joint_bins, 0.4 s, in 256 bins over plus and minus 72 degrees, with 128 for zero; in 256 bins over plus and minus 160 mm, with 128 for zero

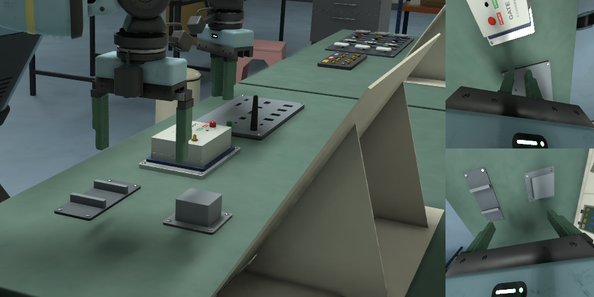R joints 132 40 -96 79 -83 91 -55, 610 -275 109, 1 0 -100, 100 5 1, 110. L joints 134 33 -98 98 -81 86 -52, 532 147 92, 1 -1 -100, -90 44 -1, 22. Torso joints 326. Base. Camera 1104 -1095 412, -39 87 -30, 90 43 5

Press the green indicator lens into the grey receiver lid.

128 128 128 128 128 128 128 255 128 138 122 133 126 124 163 52 127 128 128 128
